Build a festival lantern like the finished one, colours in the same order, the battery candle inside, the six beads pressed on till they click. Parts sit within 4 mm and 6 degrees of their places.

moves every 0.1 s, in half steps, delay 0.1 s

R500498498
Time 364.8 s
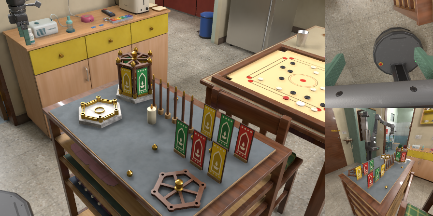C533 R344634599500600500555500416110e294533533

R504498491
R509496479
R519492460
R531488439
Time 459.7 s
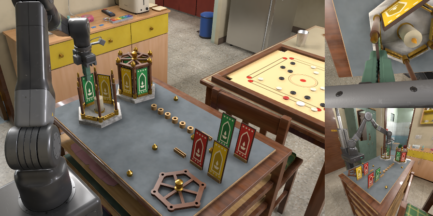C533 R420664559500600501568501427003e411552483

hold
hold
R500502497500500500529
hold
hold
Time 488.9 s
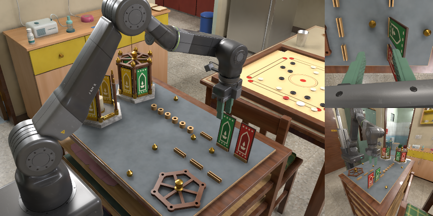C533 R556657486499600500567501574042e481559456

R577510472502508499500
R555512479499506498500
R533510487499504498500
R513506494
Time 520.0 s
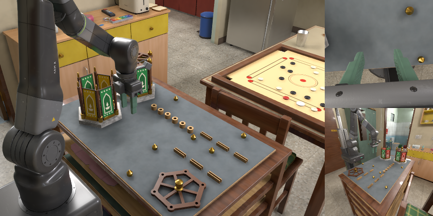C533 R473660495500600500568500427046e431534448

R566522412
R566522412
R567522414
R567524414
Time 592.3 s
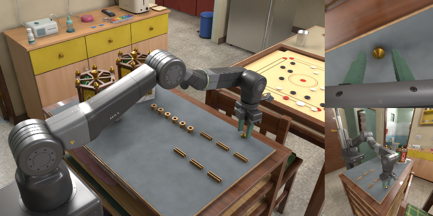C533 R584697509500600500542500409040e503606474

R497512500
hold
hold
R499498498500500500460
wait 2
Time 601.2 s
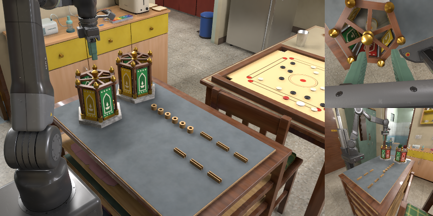C533 R431626541501600500542500409046e416536455

R443476496498500501538
R466496499
R486502498
hold
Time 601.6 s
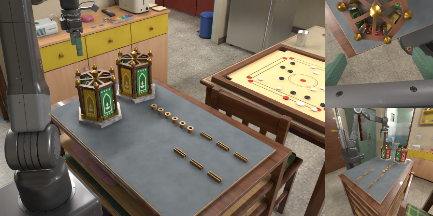C533 R418620540501600500542500409105e413535452

hold
hold
hold
hold
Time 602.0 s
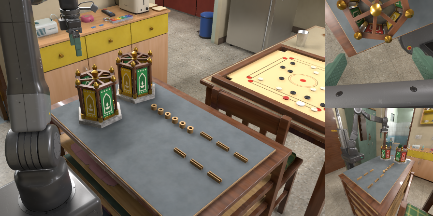C533 R418620540500600500542500409105e413535452

hold
hold
hold
hold
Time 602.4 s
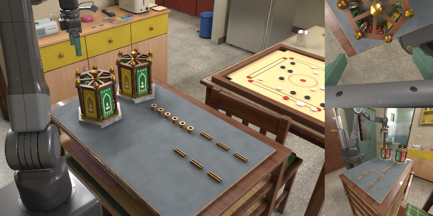C533 R418620540500600500542500409105e413535452

hold
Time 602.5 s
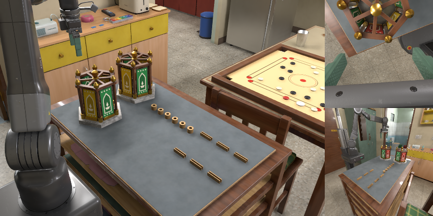C533 R418620540500600500542500409105e413535452

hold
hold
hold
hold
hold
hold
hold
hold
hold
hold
R500498497
done
